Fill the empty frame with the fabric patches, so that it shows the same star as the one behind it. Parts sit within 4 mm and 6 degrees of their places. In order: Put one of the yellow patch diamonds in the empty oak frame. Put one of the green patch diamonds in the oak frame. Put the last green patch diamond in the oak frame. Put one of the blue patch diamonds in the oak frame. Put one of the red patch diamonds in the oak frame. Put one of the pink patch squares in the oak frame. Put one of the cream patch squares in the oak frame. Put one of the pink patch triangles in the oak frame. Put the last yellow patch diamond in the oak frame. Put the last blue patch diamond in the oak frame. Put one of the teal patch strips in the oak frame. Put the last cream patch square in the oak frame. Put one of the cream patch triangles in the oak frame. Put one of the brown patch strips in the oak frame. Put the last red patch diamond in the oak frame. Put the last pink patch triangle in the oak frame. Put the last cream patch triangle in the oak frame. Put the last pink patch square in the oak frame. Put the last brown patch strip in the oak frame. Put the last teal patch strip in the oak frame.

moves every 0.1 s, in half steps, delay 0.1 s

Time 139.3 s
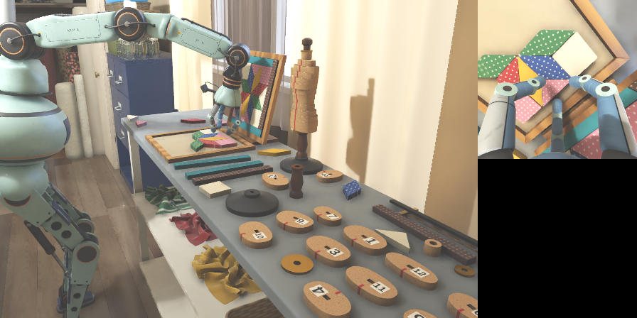C519 R483585577476597508572513568044t500470647i526515646m474515647e415501580

hold
hold
R496488498
R490476494
R473460485
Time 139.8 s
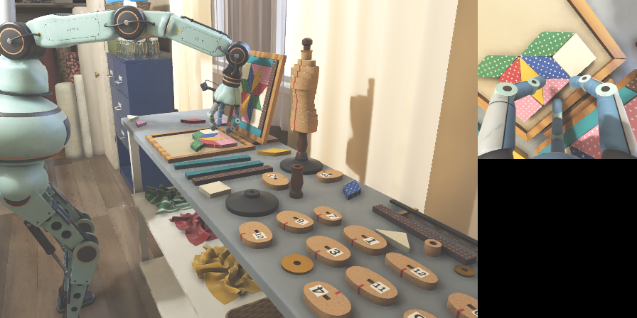C519 R483583577476597508572513568044t500470647i526515646m474515647e415499580

R453450476
R435446468
R427452465
R437462468
R449472474
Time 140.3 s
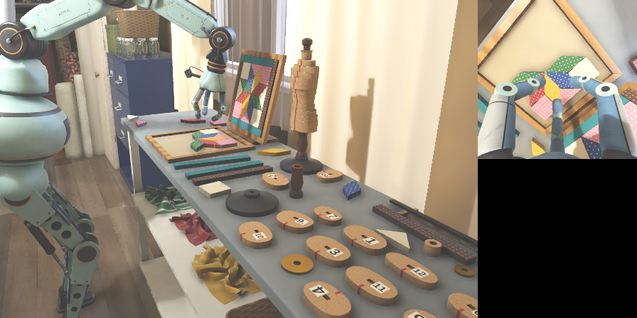C519 R469571570476597508572512568044t500470647i526515646m474515647e407473577

R465482481
R482490491
R492496496
R498498498
hold
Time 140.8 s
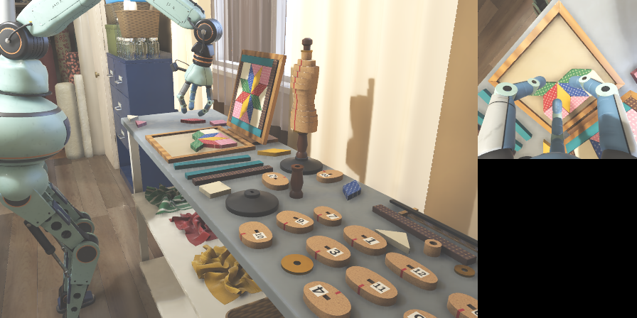C519 R461566566476597508572513569044t500470647i526515646m474515647e401464576

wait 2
B500499500
B500497500
R500500500 B500495500
B500494500
B500492500
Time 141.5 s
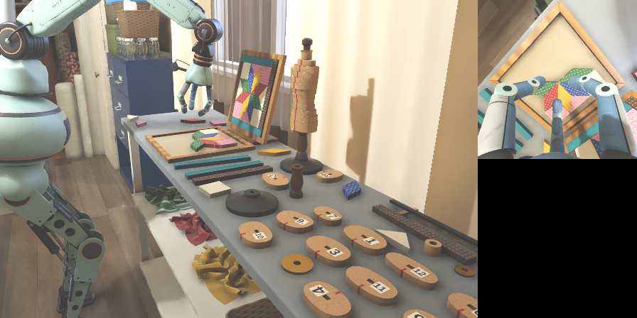C519 R461566565475597507572513569044t500470647i526515646m474515647e402464575

B500490500
B500488500
B500486500
B500484500
B500482500
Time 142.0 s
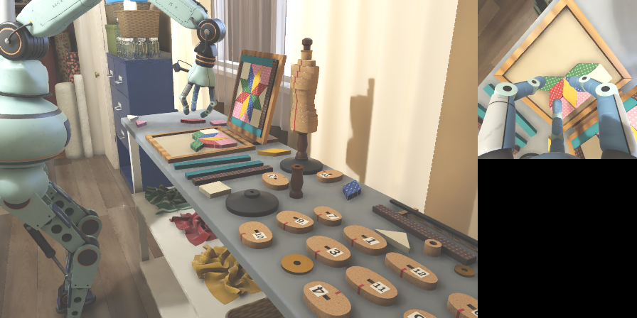C519 R464566560475597508572513569044t500470647i526515646m474515647e405464570

B500481500
B500480500
B500478500
B500476500
B500475500
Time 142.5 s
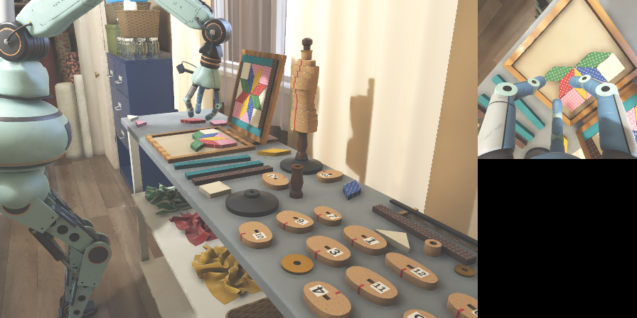C519 R469566550475597507572513569044t500470647i526515646m474515647e409464560

B500473500
B500472500
B500470500
B500469500
B500468500
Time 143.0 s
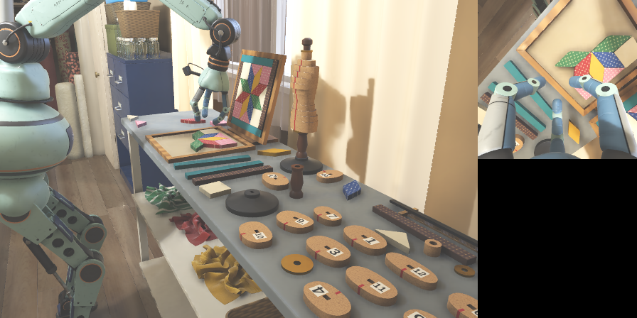C519 R475566536475597508572513569044t500470647i526515646m474515647e416464547

B500467500
B500465500
B500465499
B500464499
B500463500
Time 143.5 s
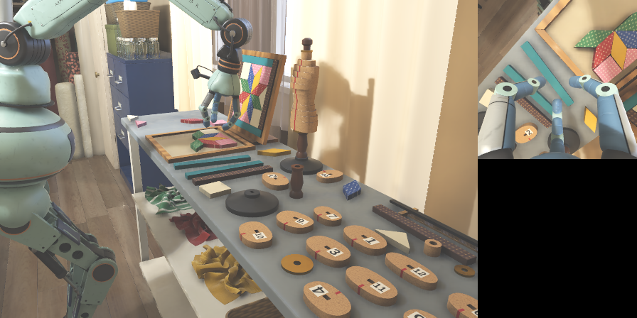C519 R484566520475597508572513568044t500470647i526515646m474515647e424464530

B500462500
B500461500
B500461500
B500461500
B500460500
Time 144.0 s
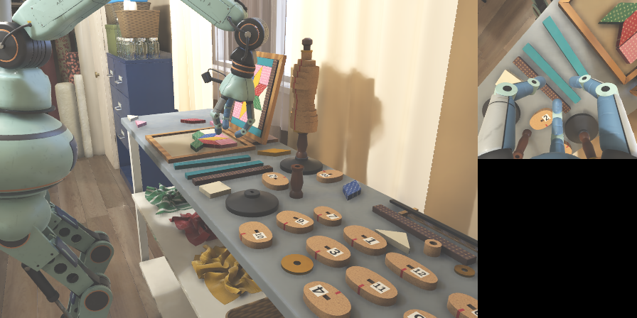C519 R493566501475597508572513568044t500470647i526515646m474515647e434464511

B500460500
B500459500
B500460500
B500460500
B499460500
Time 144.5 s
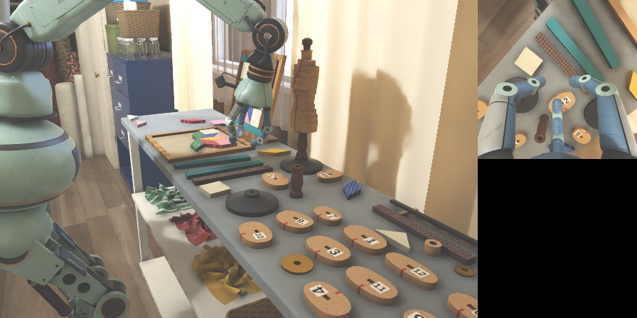C519 R503566481475597508572513568044t500470647i526515646m474515647e444464491

B499460500
B500460500
B500460500
B500461500
B500462500
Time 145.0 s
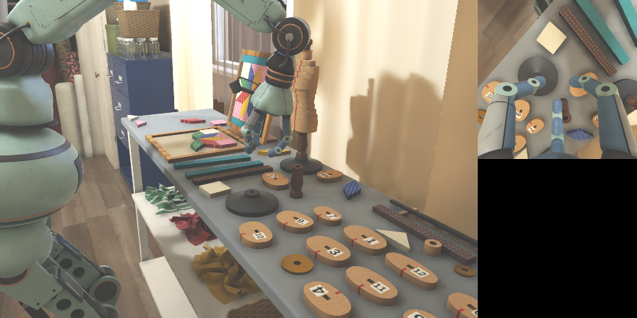C519 R513566461475597508572513568044t500470647i526515646m474515647e453464471

B500462500
B500463500
B500464499
B500464499
B500466500
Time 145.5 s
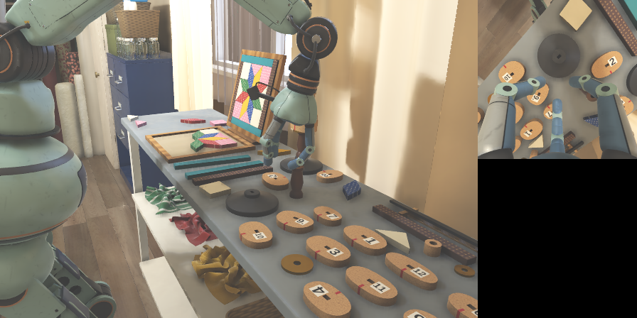C519 R522566442475597508572513568044t500470647i526515646m474515647e463464452

B500467500
B500467500
B500468500
B500470500
B500471500
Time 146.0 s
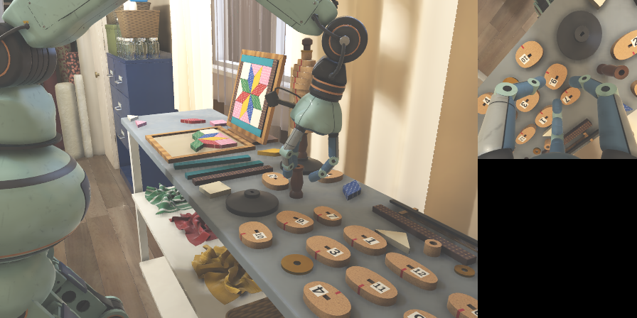C519 R530566426475597508572513568044t500470647i526515646m474515647e471464436

B500473500
B500474500
B500475500
B500476500
B500479500
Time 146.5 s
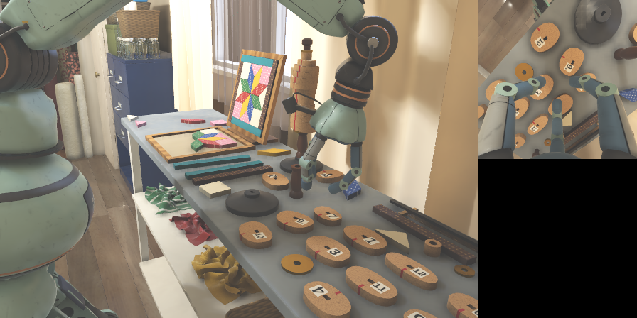C519 R537566412475597508572513568044t500470647i526515646m474515647e477464423

B500480500
B500482500
B500484500
B500486500
B500487500
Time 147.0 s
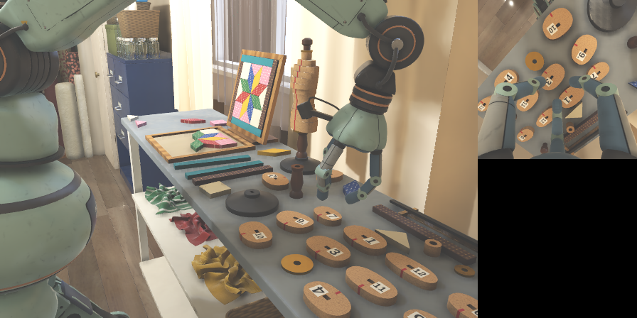C519 R541566402475597508572513568044t500470647i526515646m474515647e482464413

B500489500
B500491500
B500492500
B500494500
B500496500
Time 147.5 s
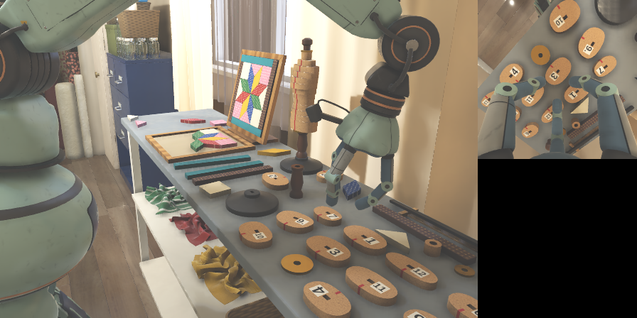C519 R544566397475597508572513568044t500470647i526515646m474515647e485464408

hold
hold
R488502506t500497500i502501500m498502500
R472506513t500493500i506503500m494504500
R449510524500498500500
